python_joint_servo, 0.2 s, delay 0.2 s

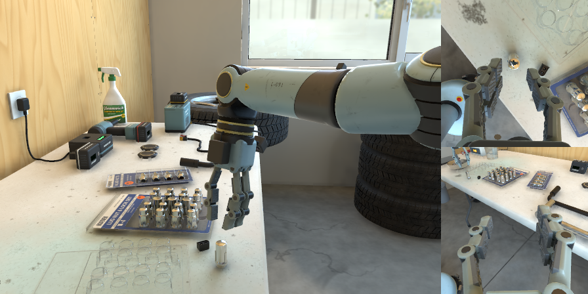R joints 44 -1 56 78 -87 98, 617 -10 928, 7 98 -20, 100 -7 -1, 57. L joints 0 68 95 56 -91 105, 367 611 832, -3 21 -98, 98 19 0, 33. Torso joints 405. Camera -74 992 1135, 73 -62 -28, -65 -76 0
right.servo_j([0.771, -0.012, 0.970, 1.354, -1.519, 1.706])
right.gripper.move(0.057)
left.servo_j([-0.007, 1.191, 1.652, 0.984, -1.589, 1.835])
left.gripper.move(0.033)
torso.move(0.405)

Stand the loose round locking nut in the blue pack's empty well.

left.servo_j([-0.002, 1.130, 1.620, 0.923, -1.580, 1.806])
